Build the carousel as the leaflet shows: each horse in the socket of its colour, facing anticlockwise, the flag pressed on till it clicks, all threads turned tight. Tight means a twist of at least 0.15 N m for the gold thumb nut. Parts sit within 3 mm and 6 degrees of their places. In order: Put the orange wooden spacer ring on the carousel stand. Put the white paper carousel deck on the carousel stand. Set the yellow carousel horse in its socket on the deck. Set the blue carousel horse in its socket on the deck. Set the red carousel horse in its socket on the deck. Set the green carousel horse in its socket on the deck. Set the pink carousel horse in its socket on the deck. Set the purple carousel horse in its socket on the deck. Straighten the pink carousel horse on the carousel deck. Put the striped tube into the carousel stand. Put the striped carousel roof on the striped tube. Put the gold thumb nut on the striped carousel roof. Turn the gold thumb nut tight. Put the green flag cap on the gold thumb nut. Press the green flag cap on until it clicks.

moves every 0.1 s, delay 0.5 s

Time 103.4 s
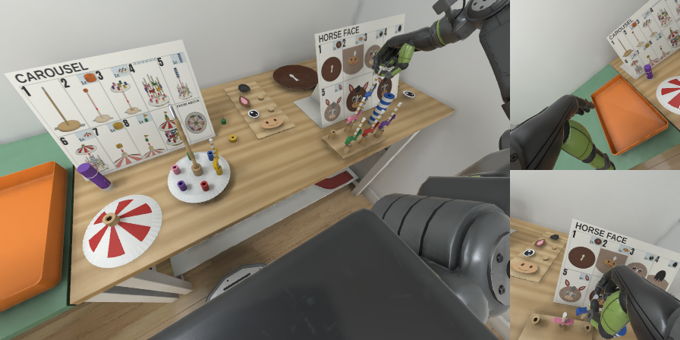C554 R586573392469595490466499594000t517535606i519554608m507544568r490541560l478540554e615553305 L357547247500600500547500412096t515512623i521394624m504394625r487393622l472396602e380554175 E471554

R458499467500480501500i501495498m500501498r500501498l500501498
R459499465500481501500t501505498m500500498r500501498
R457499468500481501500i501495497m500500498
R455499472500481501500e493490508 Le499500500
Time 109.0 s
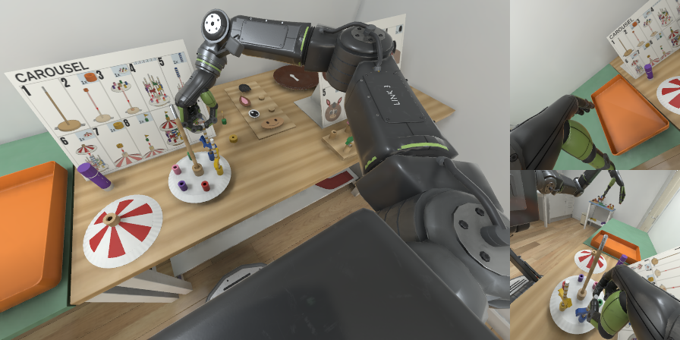C554 R467584344511594469415493447000t517535606i519554608m507545563r490543556l478541551e548542345 L357548247500600500547500412096t515512623i521394624m504394625r487393622l472396602e380555175 E471554

Rt500496500i499504500
Rt500491500i499512499m500499503r500499502l500500501
Rt500493501m500500506r500497503l500499504
Rt500498500m500500506r500498506l500499503
Rt500502500i499502500m500500506l501498505
Rm500499505r500500503l501500503
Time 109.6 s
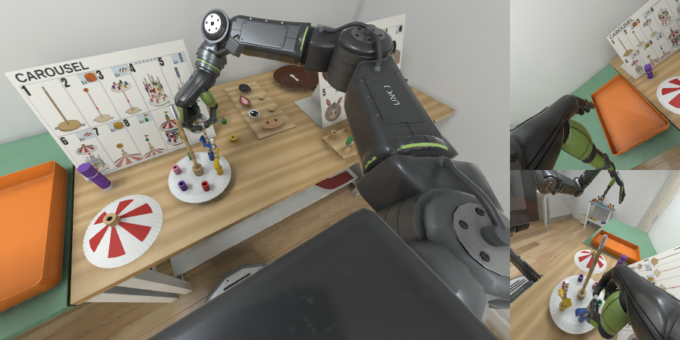C554 R467584344511594469415493447002t517533606i519555608m507545563r490543556l478541551e547542345 L357548247500600500547500412096t515512623i521394624m504394625r487393622l472396602e380555175 E471554

Rr500500502l500500502
Rm500500502r500500502l500500502
Rr500500502l501499502
R502494499i500499500r500500502l501500501
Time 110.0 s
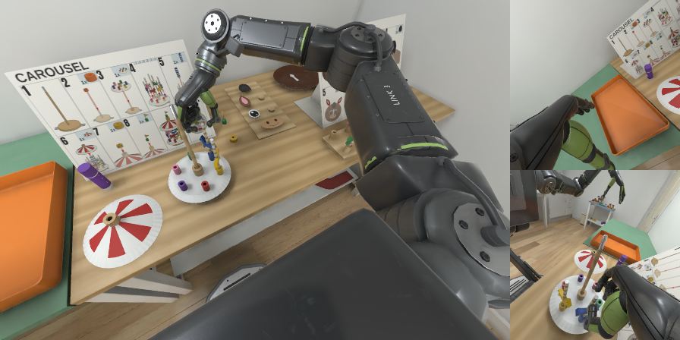C554 R467584344511594469415493447013t517527606i518566608m507544570r490540562l478540555e547542345 L357548247500600500547500412096t515512623i521394624m504394625r487393622l472396602e380555175 E471554

R502484500r500500502l500500501e498490499
R511480502500504500500l500500501e511487498
R526485504501512499500e535490496
R542492507501519499500e555494492
R552496509502523499500e566497485
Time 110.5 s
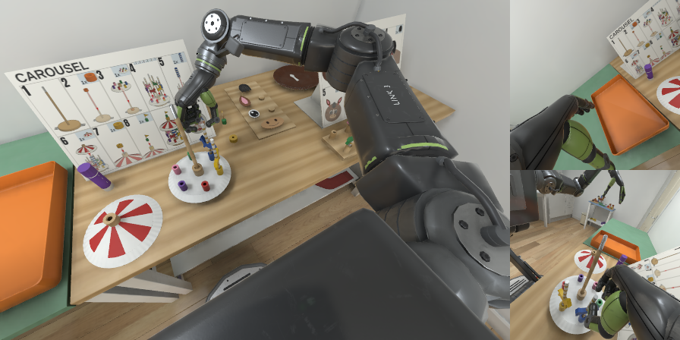C554 R467584344512594469415493447012t517528606i517566608m507544574r490540565l479539559e548542344 L357548247500600500547500412096t515512623i521394624m504394625r487393622l472396602e380555175 E471554

R557499510502525498500e567500479
R556499509501526498500e565503473
R556499509501526498500
R556499509502525498500
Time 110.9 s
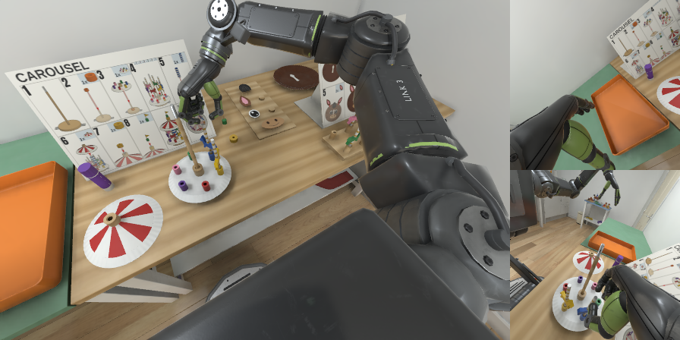C554 R474578345509595469410494457011t517528606i517565608m507544574r490540566l479539560e562538342 L357548247500600500547500412096t515512623i521394624m504394625r487393622l472396602e381555175 E471554

R556499510502525498500
R556500510501525498500
R556500509501525498500
R555499509502525497500
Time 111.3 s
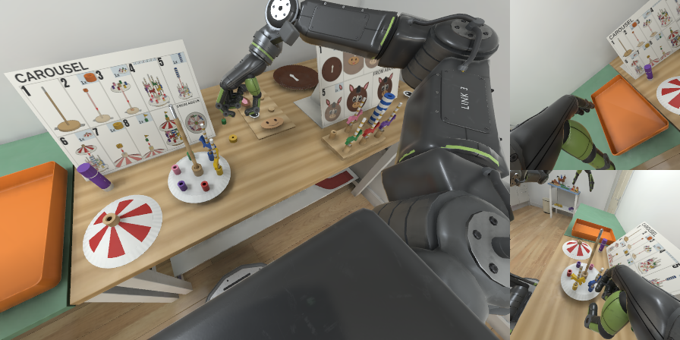C554 R497577349499595469400497494011t517528606i517565608m507544574r490540566l479539560e589539331 L357548247500600500547500412096t515512623i521394624m504394625r487393622l472396602e380555175 E471554

R555499509502526497500
R555499509501526497500
R555500509501525498500e515523467
R555500510502525498500
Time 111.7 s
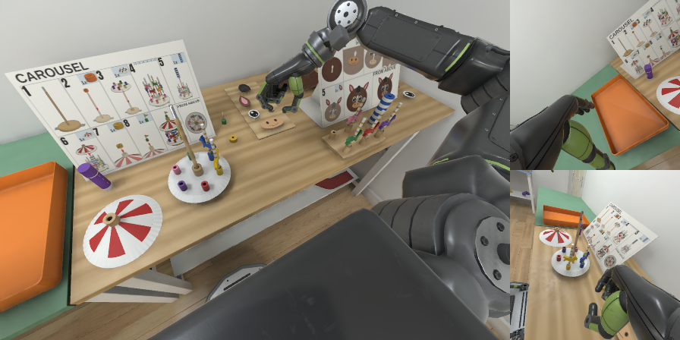C554 R523578354489596474407499536011t517528606i517565608m507544574r490540566l479539560e608547314 L357548247500600500547500412096t515512623i521394624m504394625r487393622l472396602e380555175 E471554

R554500510502525497500
R554499509501525497500
R554499509501525497500e505514477
R554500509502526497500e503513480
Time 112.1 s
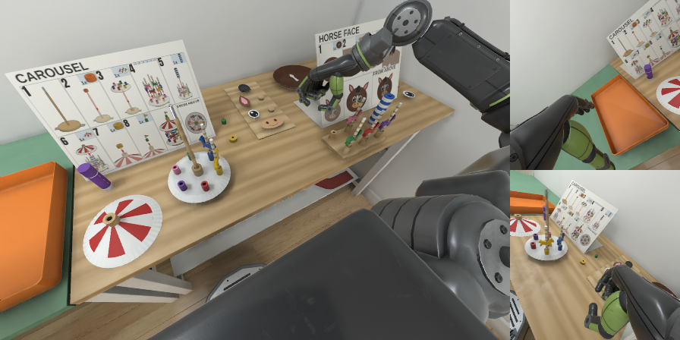C554 R544578358484597480425501566011t517528606i517565608m507544574r490540566l479539560e618557298 L357548247500600500547500412096t515512623i521394624m504394625r487393622l472396602e380555176 E471554

R550500509502525497500
R545500508501523497500
R533504507501517498500
R518511505501508499500
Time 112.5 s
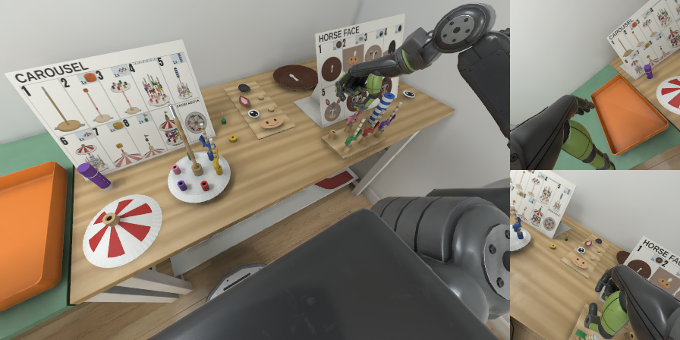C554 R567578362480597489454500589011t517528606i517565608m507544574r490540566l479539560e621564286 L357547247500600500547500412096t515512623i521394624m504394625r487393622l472396602e380554176 E471554

R507512503500502499500
R502506501
R500502501
hold
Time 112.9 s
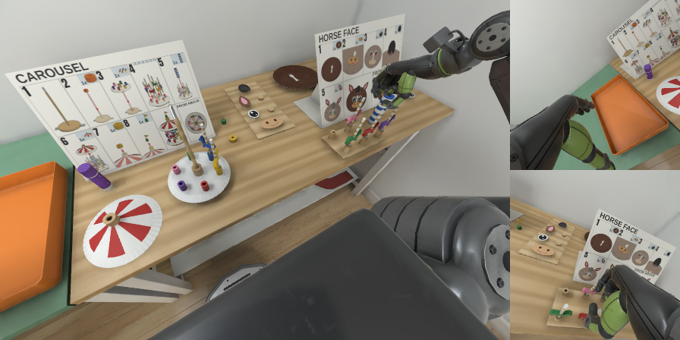C554 R590579366481598499491499600011t517528606i517565608m507544574r490540566l479539560e622567279 L357548247500600500547500412096t515512623i521394624m504394625r487393622l472396602e379555176 E471554

hold
hold
hold
hold
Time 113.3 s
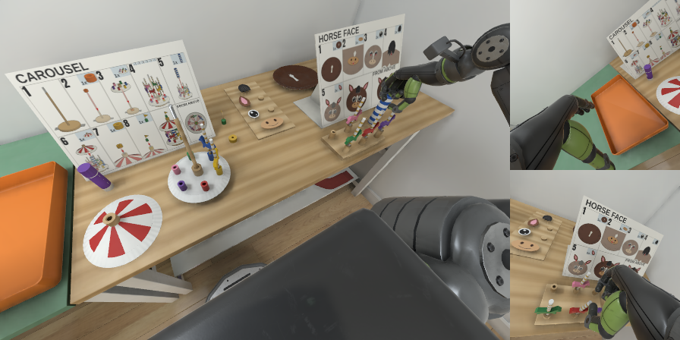C554 R592582366482598499493499600011t517528606i517565608m507544574r490540566l479539560e623567278 L357548247500600500547500412096t515512623i521394624m504394625r487393622l472396602e380555176 E471554

R498500501
R497500501
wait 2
R499501501
R499507500e499506499
R500514499500501500500e500506493
R500517499e500505492
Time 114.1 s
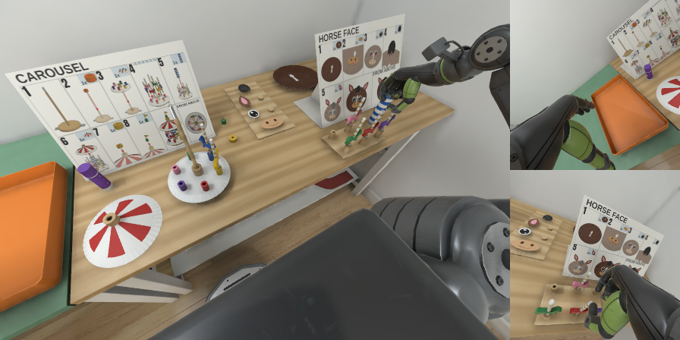C554 R591582366482598499493499600011t517528606i517565608m507544574r490540566l479539560e623567278 L357548247500600500547500412096t515512623i521394624m504394625r487393622l472396602e379555176 E471554

R500516500
R500509501
hold
hold
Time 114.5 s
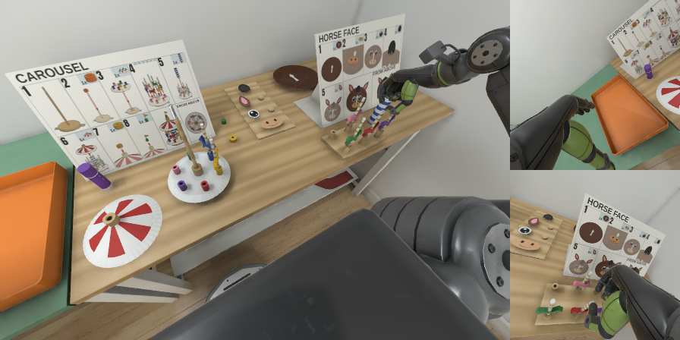C554 R591585366482598500493499600011t517528606i517565608m507544574r490540566l479539560e622569277 L357547247500600500547500412096t515512623i521394624m504394625r487393622l472396602e380555176 E471554

hold
hold
R500500500t500505500i500495500
R501500500
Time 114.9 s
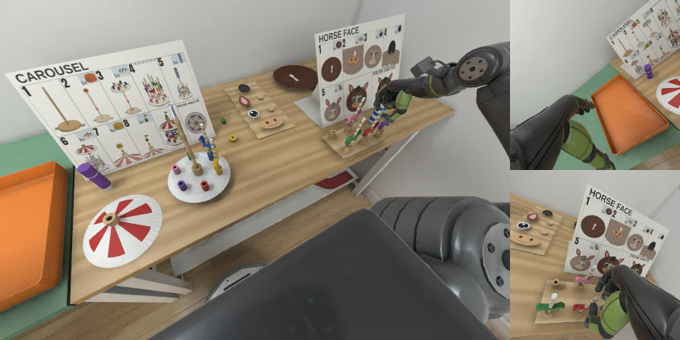C554 R591590366482598500494499600011t517529606i517565608m507544574r490540566l479539560e622570275 L357547247500600500547500412096t515512623i521394624m504394625r487393622l472396602e379555176 E471554

Ri500495500
Ri500495500
Rt500501500i500495500
Rt500502500i500495500
Rt500503500i500495500
Rt501503500i501495500
Rt500500499i500498499r500500499
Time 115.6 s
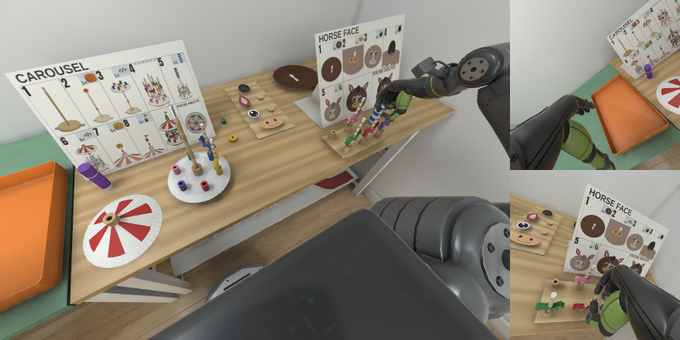C554 R592590366482598500494499600003t517533606i518559608m507544574r490540566l479539560e622570275 L357547247500600500547500412096t515512623i521394624m504394625r487393622l472396602e379555176 E471554

Rt501503498i501497497m500500498r500500497l500500498
Rt501504497m500500497l501500497
Rt501506498i501495498m500500497r500500497
Rt500505498m500500497r500500497l501501497
Rm500500497r500500497
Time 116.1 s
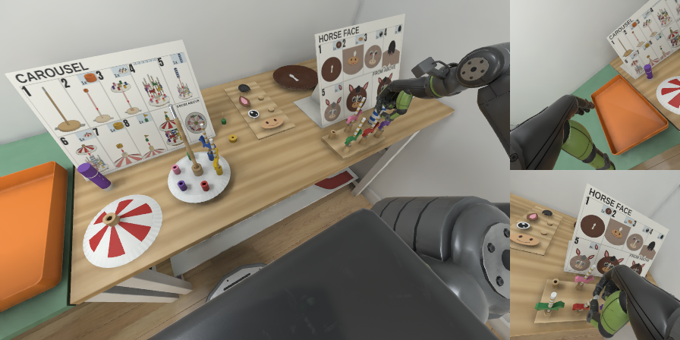C554 R592590366482598500494499600000t517535607i519554609m507544574r490540566l479539560e622570275 L357548247500600500547500412096t515512623i521394624m504394625r487393622l472396602e380555176 E471554

Ri501495497m500500497r500500497l500500498
R500498501m500500497r500500497l500500498
R500491501
R499483501m500500497r500501498l500501498
